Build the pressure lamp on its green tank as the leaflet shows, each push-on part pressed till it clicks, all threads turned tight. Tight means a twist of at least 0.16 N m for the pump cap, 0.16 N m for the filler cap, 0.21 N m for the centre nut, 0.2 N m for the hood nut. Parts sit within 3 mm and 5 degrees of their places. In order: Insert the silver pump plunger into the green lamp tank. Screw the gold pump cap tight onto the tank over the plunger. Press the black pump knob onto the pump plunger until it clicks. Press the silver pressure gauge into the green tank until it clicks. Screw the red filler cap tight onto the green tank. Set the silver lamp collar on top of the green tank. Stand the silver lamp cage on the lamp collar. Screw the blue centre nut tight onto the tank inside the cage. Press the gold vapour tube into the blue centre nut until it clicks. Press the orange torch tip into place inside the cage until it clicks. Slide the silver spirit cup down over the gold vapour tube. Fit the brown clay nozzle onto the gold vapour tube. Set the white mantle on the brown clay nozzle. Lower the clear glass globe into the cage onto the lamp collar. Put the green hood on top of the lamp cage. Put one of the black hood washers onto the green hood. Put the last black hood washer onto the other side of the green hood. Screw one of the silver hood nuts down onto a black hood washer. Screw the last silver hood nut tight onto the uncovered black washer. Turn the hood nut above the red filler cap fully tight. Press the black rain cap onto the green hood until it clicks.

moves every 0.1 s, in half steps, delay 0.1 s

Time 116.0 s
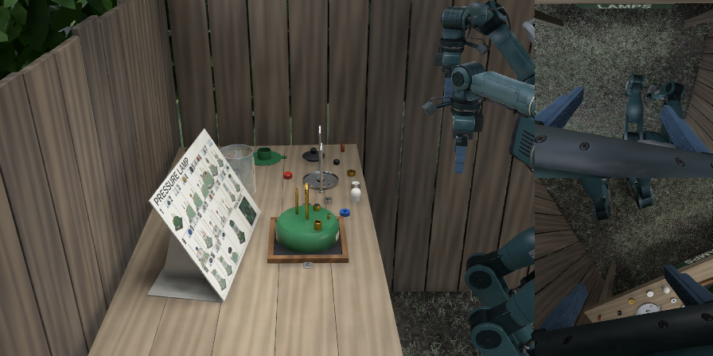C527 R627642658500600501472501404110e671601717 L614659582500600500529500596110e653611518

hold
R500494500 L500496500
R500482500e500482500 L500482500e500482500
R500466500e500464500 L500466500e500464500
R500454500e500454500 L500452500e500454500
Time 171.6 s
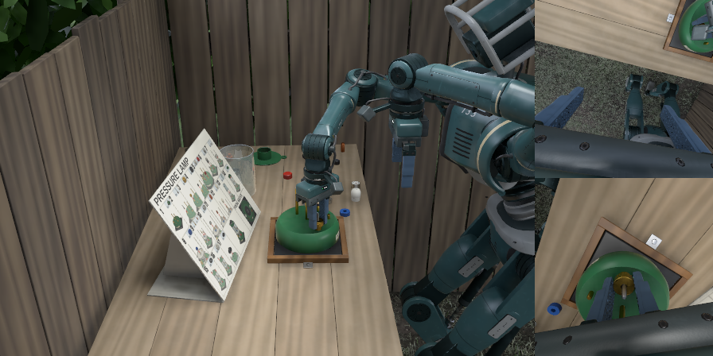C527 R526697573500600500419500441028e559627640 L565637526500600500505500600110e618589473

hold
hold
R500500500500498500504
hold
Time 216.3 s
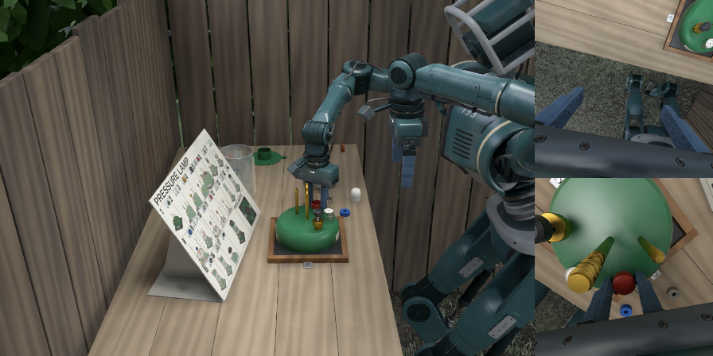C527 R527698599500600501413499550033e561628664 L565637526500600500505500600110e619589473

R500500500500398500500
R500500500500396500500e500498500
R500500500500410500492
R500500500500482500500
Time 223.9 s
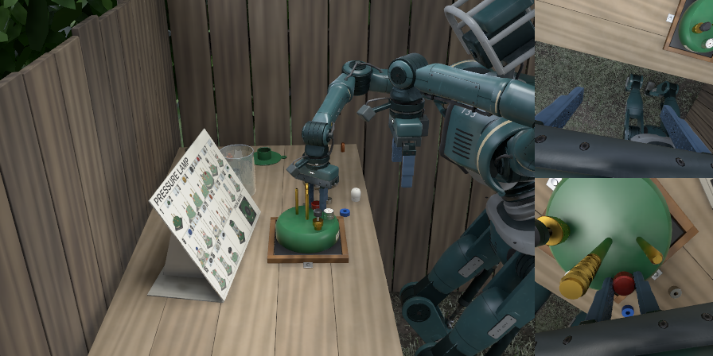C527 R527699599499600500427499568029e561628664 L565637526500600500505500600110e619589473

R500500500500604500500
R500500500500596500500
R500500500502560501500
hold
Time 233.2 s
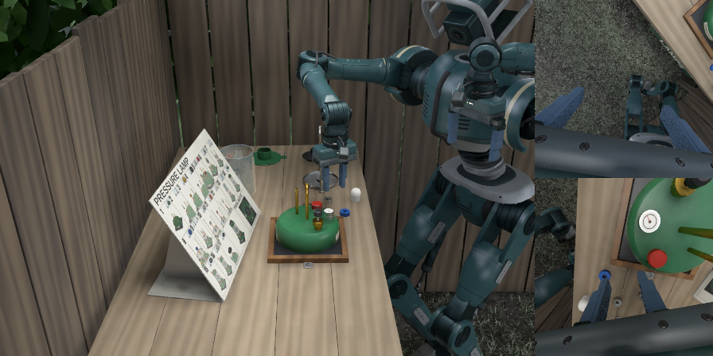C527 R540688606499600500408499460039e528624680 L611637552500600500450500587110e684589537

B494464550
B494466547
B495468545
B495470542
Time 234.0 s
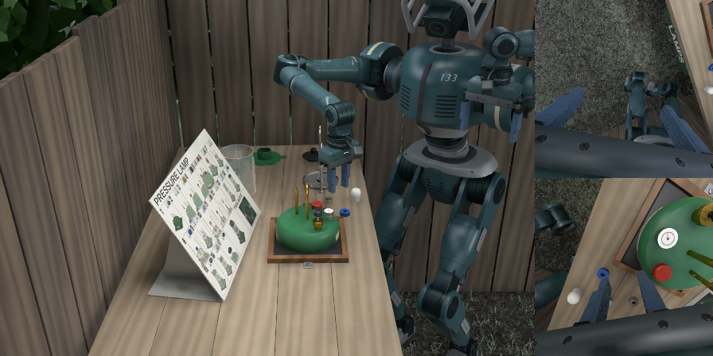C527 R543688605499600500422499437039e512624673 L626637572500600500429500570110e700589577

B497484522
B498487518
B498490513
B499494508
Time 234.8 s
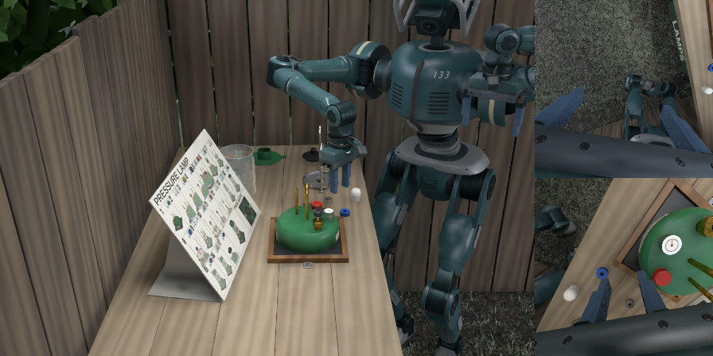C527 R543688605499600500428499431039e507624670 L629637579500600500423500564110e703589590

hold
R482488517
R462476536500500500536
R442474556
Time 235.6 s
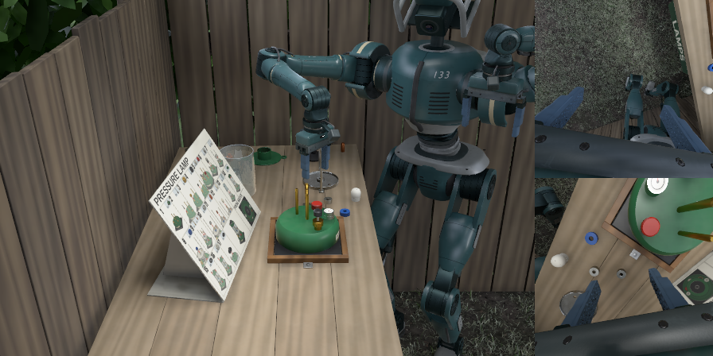C527 R523681623499600500428499431075e498623695 L629637579500600500423500564110e703589590

R424484573e491500591
R424484573e496500590
R426484574e501506584
R426486574e505510582
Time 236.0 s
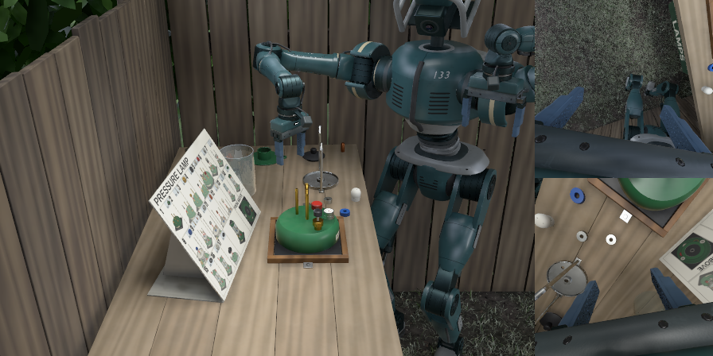C527 R509678637499600500428499431075e497623710 L629637579500600500423500564110e703589590

R424490573
R423492574500500500500
R423496574
R423498574
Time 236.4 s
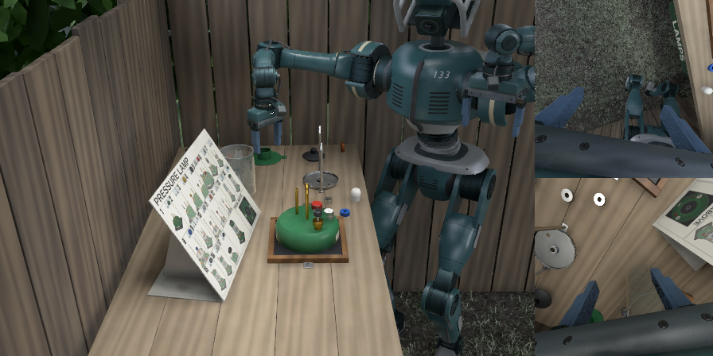C527 R492676653499600500428499431075e498626727 L629637579500600500423500564110e703589590

R424502573
R424504573
R423506574
R423510574
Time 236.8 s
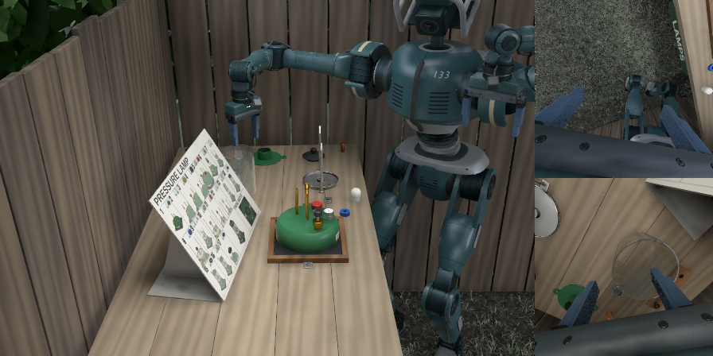C527 R475676669499600500428499431075e502630738 L629637579500600500423500564110e703589590

R426512574
R426514574
R423516574
R425520571
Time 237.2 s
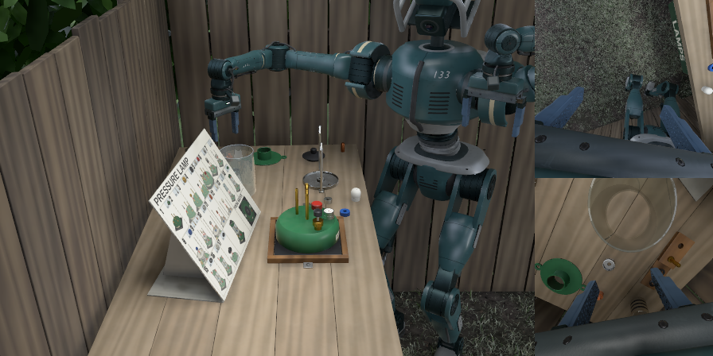C527 R458679685499600500428499431075e504632745 L629637579500600500423500564110e703589590

R425520571
R424518573
R426518574e492492481
R425520571
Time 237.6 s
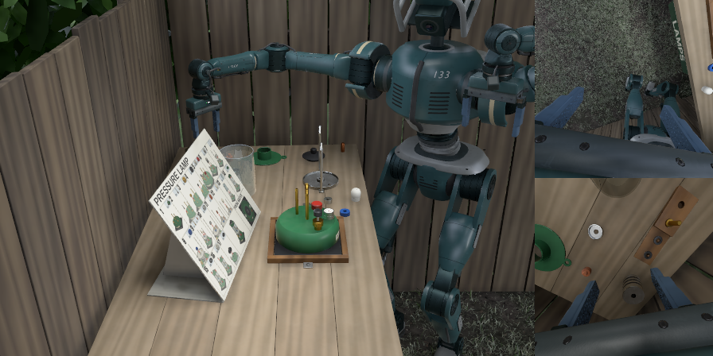C527 R442683701499600500428500431075e504633745 L629637579500600500423500564110e703589590

R430520565
R452534546
R471546528
R487552510
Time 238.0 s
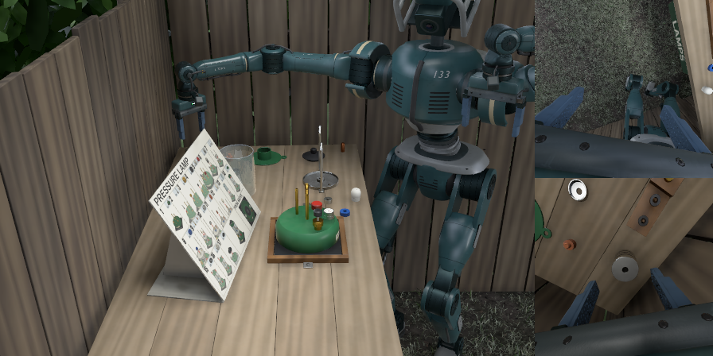C527 R429689713500600500428500431075e501632738 L629637579500600500423500564110e703589590

R496548502
R498528499
hold
R500500497500500500500
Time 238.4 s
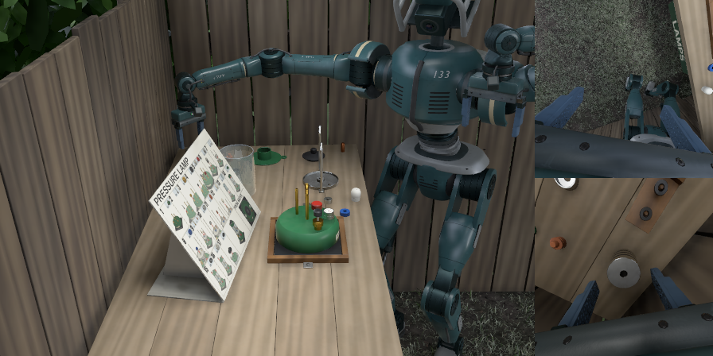C527 R428697714499600501428500431075e500635736 L629637579500600500423500564110e703589590

R501500498
hold
hold
R501524498500500500487
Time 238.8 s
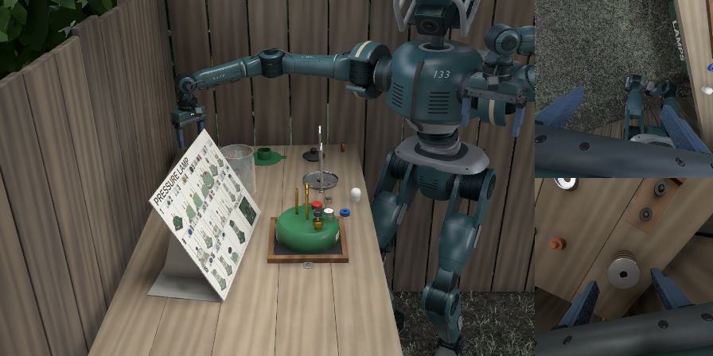C527 R428697714499600501428500431075e500635736 L629637579500600500423500564110e703589590

R503546500
R503546500
R500532500
R500516500
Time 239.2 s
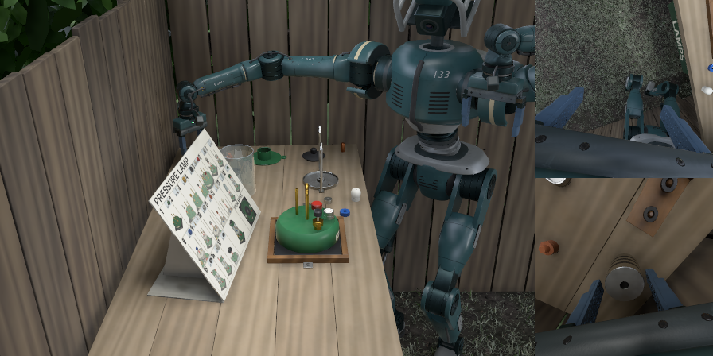C527 R429706714500600501428500431062e500637735 L629637579500600500423500564110e703589590

hold
R500500500
R500500500500500500479
hold
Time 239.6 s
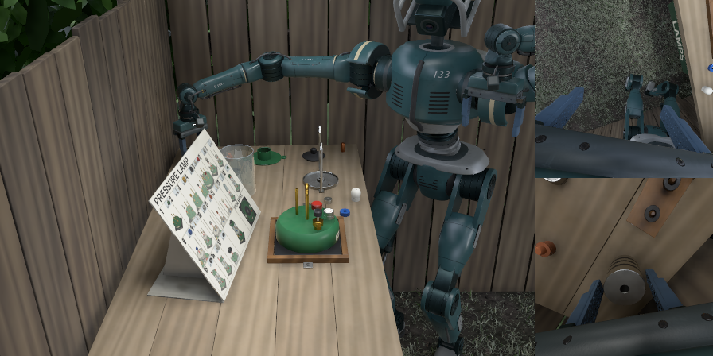C527 R429707714500600501428500431062e500638735 L629637579500600500423500564110e703589590

R500500500
hold
hold
hold
R500466500
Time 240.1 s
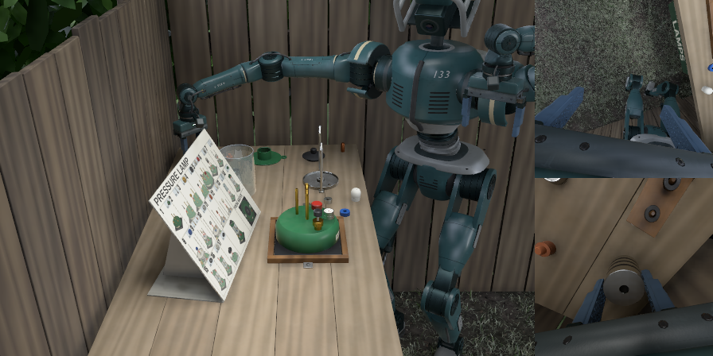C527 R429707714500600501428500431050e500638735 L629637579500600500423500564110e703589590

R505432494
R519418472
R534422448
R547430432
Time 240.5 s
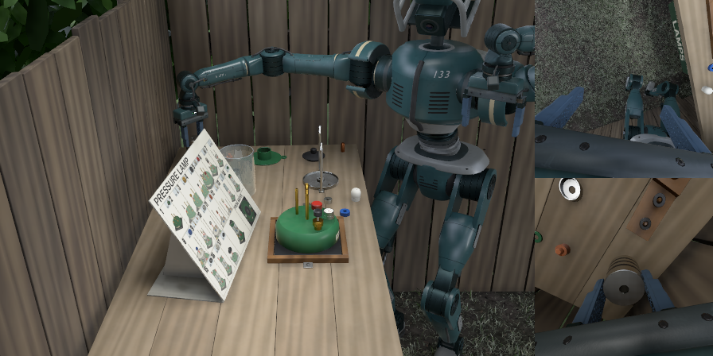C527 R431693710499600501428500431050e501634738 L629637579500600500423500564110e703589590

R553436424
R555442424
R554442423e499480492
R552440422
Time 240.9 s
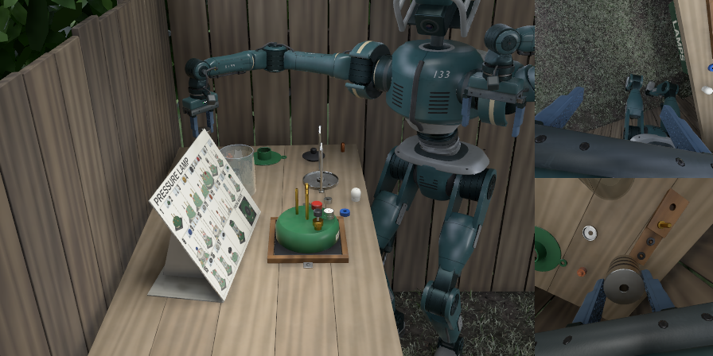C527 R443679694499600501428500431050e503632741 L629637579500600500423500564110e703589590

R555438421
R555442421
R554444423
R555444418
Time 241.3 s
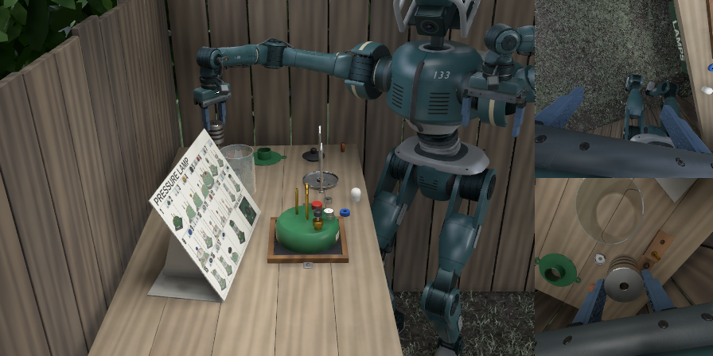C527 R456665675499600501428499431050e501626735 L629637579500600500423500564110e703589590

R555448418
R556454417
R560460415e493468447
R561466413
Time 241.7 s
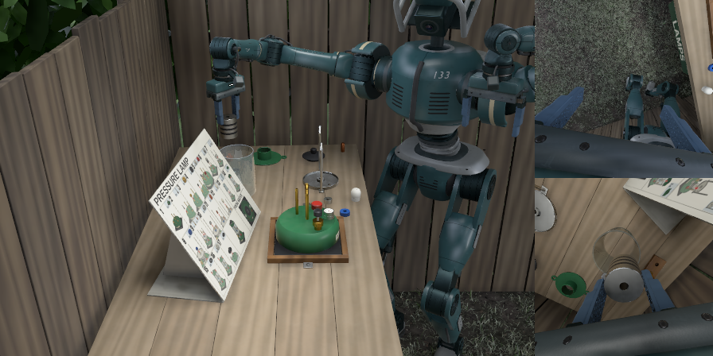C527 R467656660499600501428499431050e499622727 L629637579500600500423500564110e703589590

R562472412
R561480411
R562486409
R562492409
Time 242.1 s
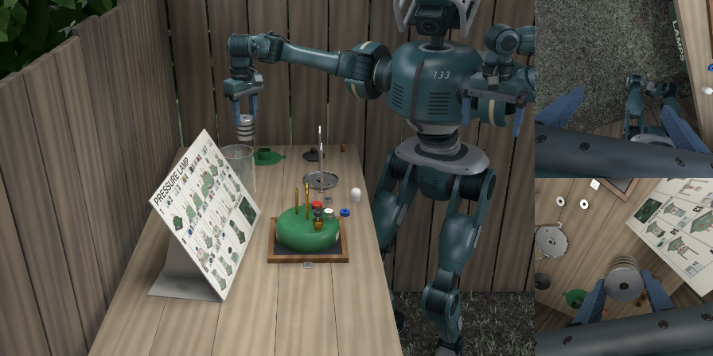C527 R481650641499600501428500431050e498616713 L629637579500600500423500564110e703589590

R564498410
R562506409e513484424
R562510409e518484421
R563512407
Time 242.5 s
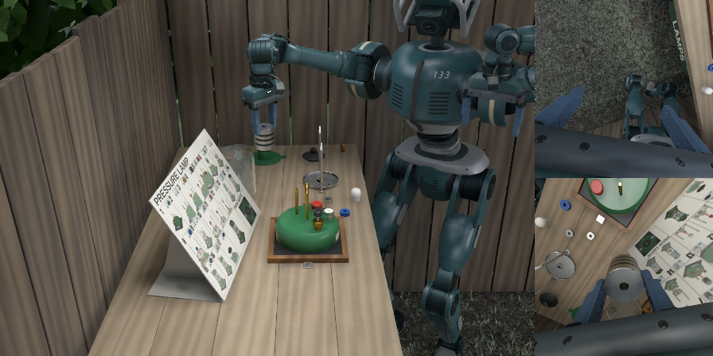C527 R495651621499600501428500431050e500613697 L629637579500600500423500564110e703589590

R564514410
R562514412
R561514411
R560514412
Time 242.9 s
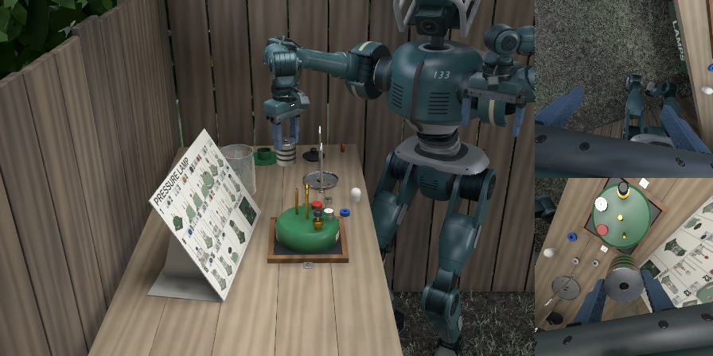C527 R511654599499600501428500431050e508612673 L629637579500600500423500564110e703589590

R556516420
R538526446
R518534473
R503524492
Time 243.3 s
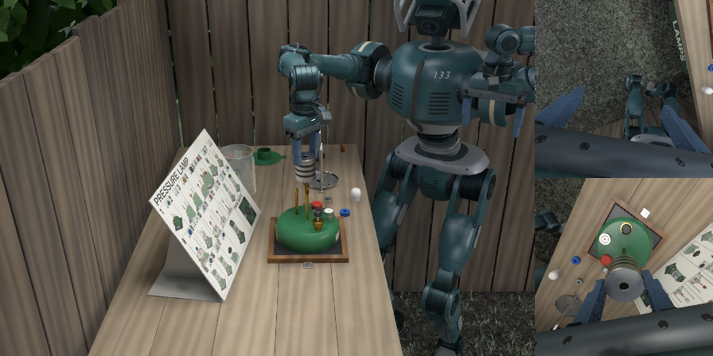C527 R520659587499600501428500431050e515614662 L629637579500600500423500564110e703589590

hold
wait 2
R500500500
R500502500
R500506503
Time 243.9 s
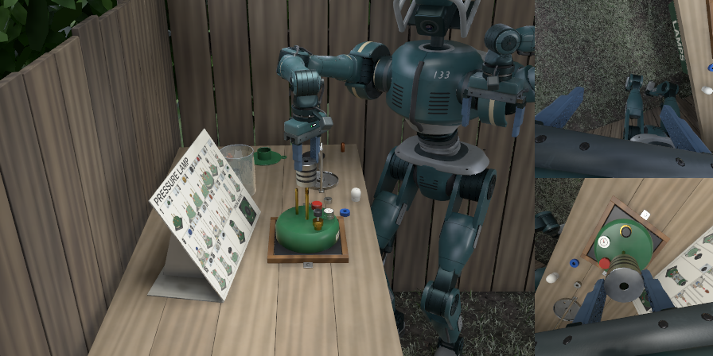C527 R520661587499600500428500431050e515615662 L629637579500600500423500564110e703589590

R500508503
R499508502
R499508502
R500508500500500500500
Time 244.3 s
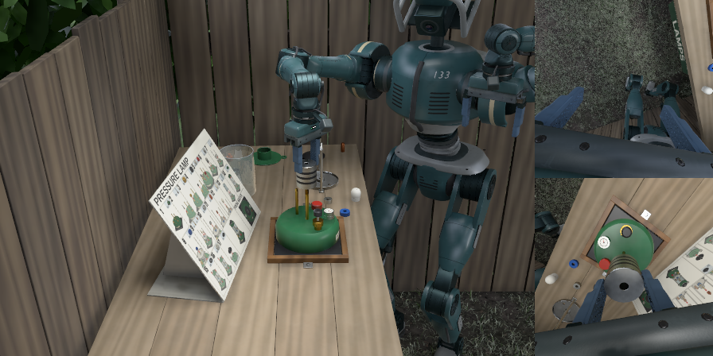C527 R520662587499600500428499431050e514616662 L629637579500600500423500564110e703589590

R500508500
R500508500
hold
hold
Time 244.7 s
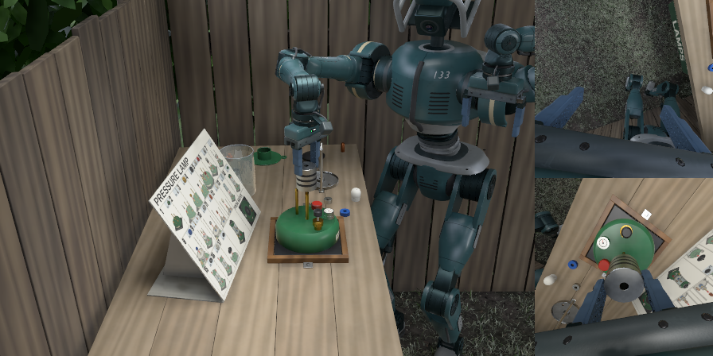C527 R520664587499600500428499431050e514617662 L629637579500600500423500564110e703589590

hold
R500522500
R499544502
R499554502
R499552502
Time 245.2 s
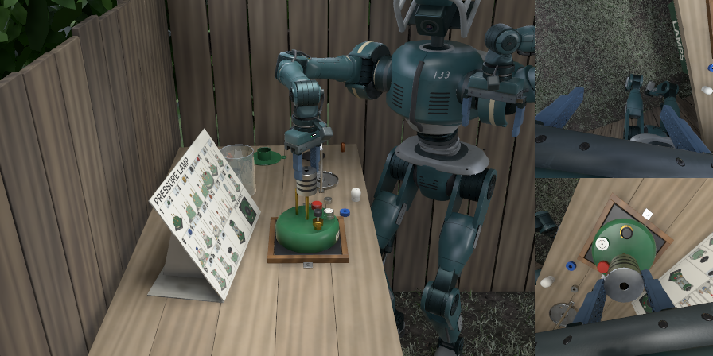C527 R520669587500600499428499431050e513619662 L629637579500600500423500564110e703589590

R499554502
R499556502e496518502
R499554502
R499548502
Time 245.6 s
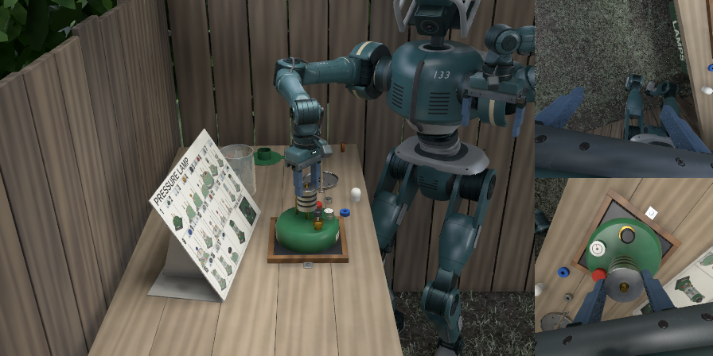C527 R520681587500600499428499431050e512624662 L629637579500600500423500564110e703589590

R499536502
R499524502
hold
R499510502
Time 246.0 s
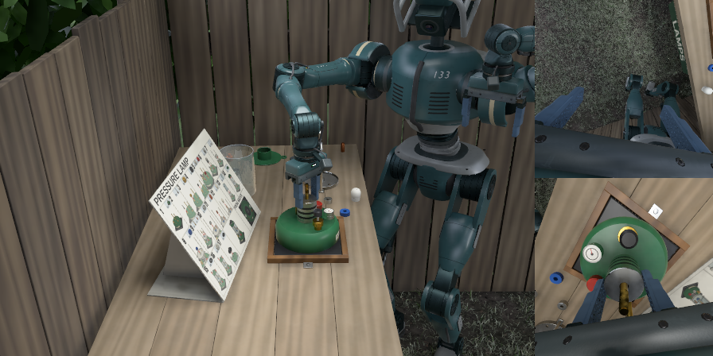C527 R520688587500600499428499431050e512627662 L629637579500600500423500564110e703589590

hold
hold
R498500499
hold
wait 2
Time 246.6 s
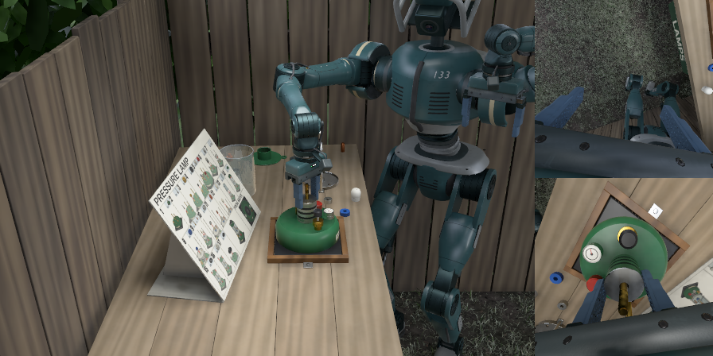C527 R520688587500600500428500431050e512627662 L629637579500600500423500564110e703589590

R500500500500500500511
hold
hold
R500500500
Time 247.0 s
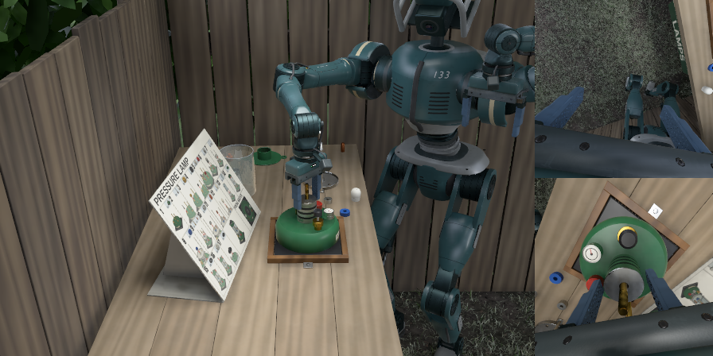C527 R520688587500600500428500431061e512627662 L629637579500600500423500564110e703589590

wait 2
R500480500
R500462500
R500452500
R500456500
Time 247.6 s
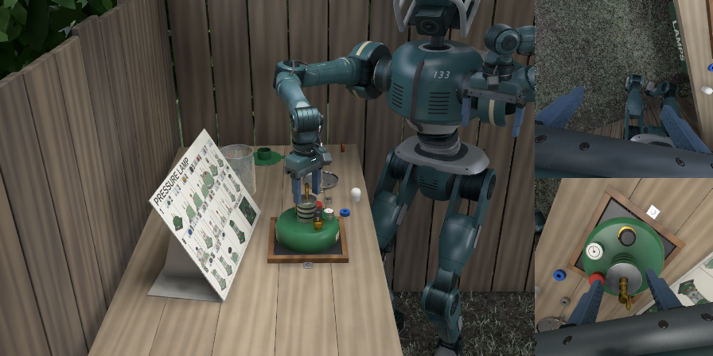C527 R520683587500600500428499431061e512625662 L629637579500600500423500564110e703589590

R500472500
hold
hold
hold
B500500496
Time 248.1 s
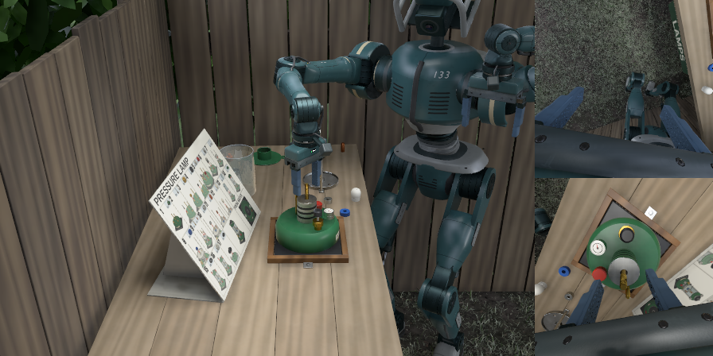C527 R520678587500600500428500431061e512622662 L629637579500600500423500564110e703589590

B500500483
B501499465
B502499450
B502499440
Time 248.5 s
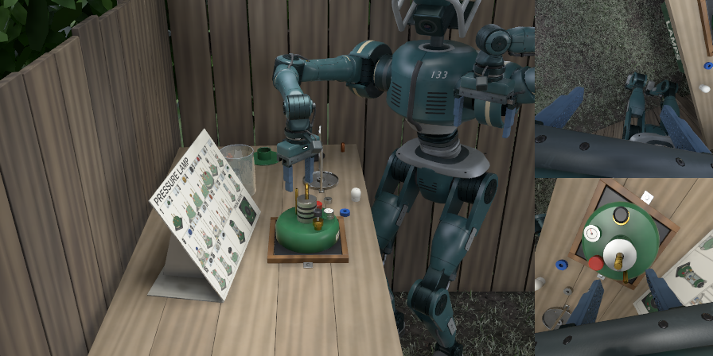C527 R513678594499600500423499436061e511622668 L621637579500600500428500569110e698589586

B502499436
B502499438
B501499446
B501499459
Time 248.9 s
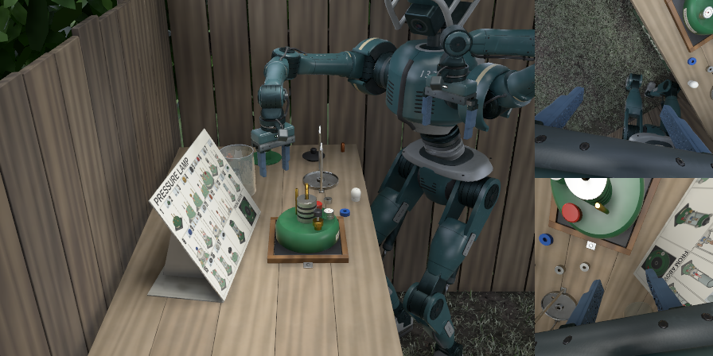C527 R498678617500600500413500451061e510622689 L601637581500600500442500581110e678589574

B501499477
hold
hold
hold
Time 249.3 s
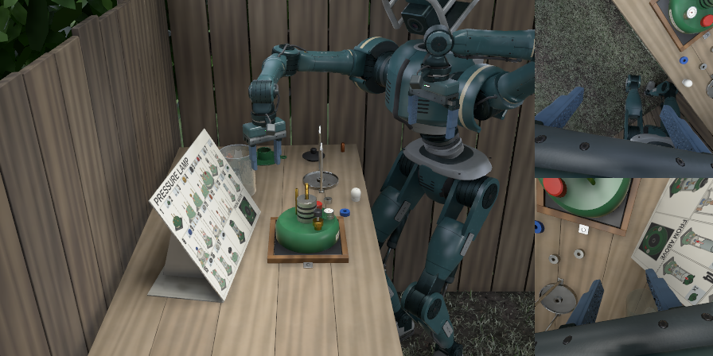C527 R494678624500600500410500457061e510622698 L595637583500600500447500585110e668589570

hold
hold
R506488525500490500500
R513474553500480500485
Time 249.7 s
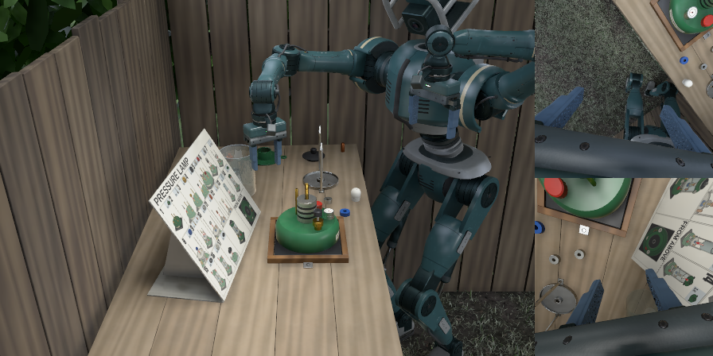C527 R494678624500600500410500456061e510622698 L595637583500600500446500584110e669589570

R516472578500472500500
R522478590500466500500
R527482596501462498500
R531486594501462498500
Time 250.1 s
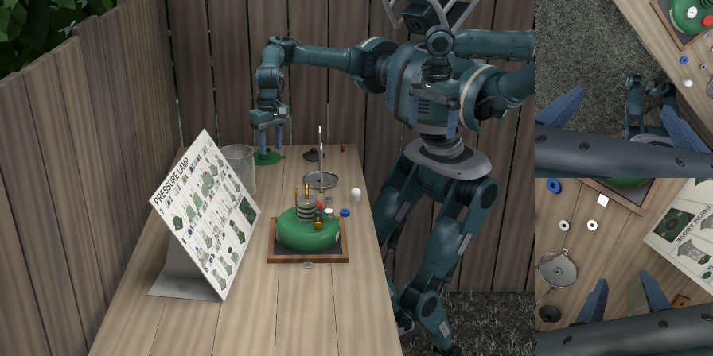C527 R498672644499600500425499434046e506619720 L595637583500600500446500584110e669589570

R540496586501462498500
R550508576501462498500
R564522564501462498500
R574534554501464498500e508508552
